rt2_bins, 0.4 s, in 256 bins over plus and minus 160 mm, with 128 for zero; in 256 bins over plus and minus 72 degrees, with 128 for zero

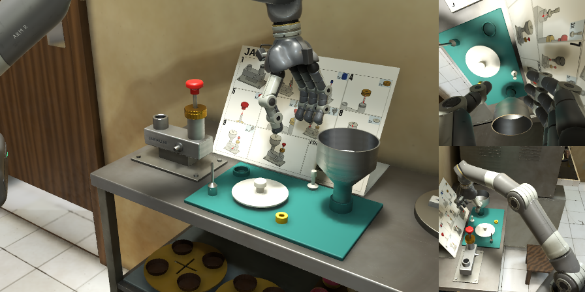R 775 -110 174, 9 -16 -98, 97 23 5, 67, tips 0 -54 176, 30 38 178, 0 37 178, -30 38 178. Base. Camera 261 -991 562, 32 85 -41, 93 -36 -1

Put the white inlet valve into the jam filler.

0 146 108 94 126 127 137 191 128 139 128 128 122 128 128 123 128 128 122 128 128 128 128
